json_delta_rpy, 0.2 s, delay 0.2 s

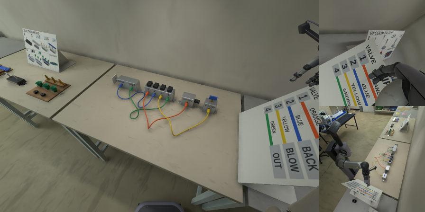R 483 -500 1224, 0 22 -98, -1 -98 -22, 61, tips 12 2 104, 20 76 106, 5 76 105, -9 34 55. Base. Head 0 49. Camera 128 -3 1493, 66 0 -75, 0 -100 0

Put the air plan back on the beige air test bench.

{"arm": {"position": {"x": 0.4, "y": 0.9, "z": 0.2}}, "base": {"forward": 22.3, "left": 13.0, "turn_left": -5.2}}
